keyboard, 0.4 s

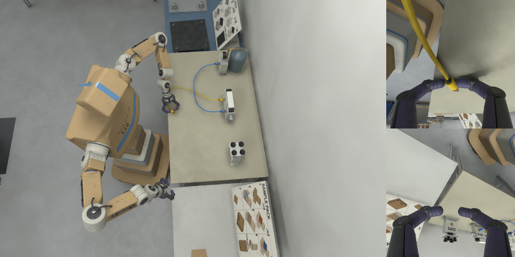R -109 1448 165, 39 89 22, -49 0 87, 26, tips 0 -21 130, 0 21 131. L -129 1641 714, 18 87 -46, 93 0 36, 19, tips 0 18 130, 0 -18 130. Base. Camera 1642, 1 94 34, 100 -1 0

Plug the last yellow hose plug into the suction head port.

R> x1 L> x6 thumb 0 -2 -2 index 0 6 -2
